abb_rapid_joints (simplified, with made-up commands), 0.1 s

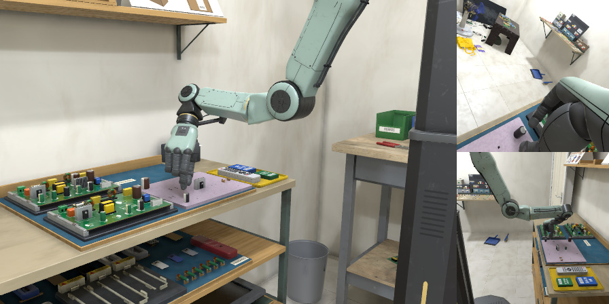R joints 10 18 75 38 -110 -109, 521 37 76, -1 6 -100, -29 95 6, 13, tips 19 34 149, 21 79 150, 8 53 90, -13 48 79. Torso joints 825. Base. Camera -158 1022 418, 47 -86 -21, -87 -49 1
MoveAbsJ [10.0,18.3,75.1,37.8,-109.6,-109.3], v10, fine, tool0;
g_MoveTo 13.0;
Set_thumb [19.2,33.6,148.5];
Set_index [20.7,78.9,150.4];
Set_middle [8.2,52.5,89.7];
Set_ring [-13.3,48.5,79.3];
Set_torso [825.1];
Set_base [0.0,0.0,0.0];

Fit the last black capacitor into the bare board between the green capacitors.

MoveAbsJ [9.7,18.0,75.3,37.7,-109.4,-109.0], v20, fine, tool0;
g_MoveTo 12.6;
Set_thumb [19.1,33.3,148.5];
Set_index [20.2,78.3,150.3];
Set_middle [8.0,52.4,89.1];
Set_ring [-13.4,48.7,79.4];
